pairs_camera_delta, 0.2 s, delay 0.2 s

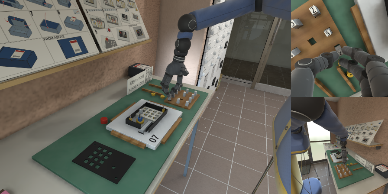R 134 -26 1052, -19 88 44, -87 6 -49, 2, tips 0 -13 177, 15 15 178, -15 9 177. Base. Camera 522, 6 -89 -46

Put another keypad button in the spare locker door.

position x=-44 y=-5 z=-60 rotation rx=-0.6 ry=+0.4 rz=+0.1 grip=-2 thumb thumb_x=+0 thumb_y=+3 thumb_z=-1 index index_x=+0 index_y=-3 index_z=-1 middle middle_x=+0 middle_y=+0 middle_z=+0 | base forward=+0 left=+0 turn_left=+0.0
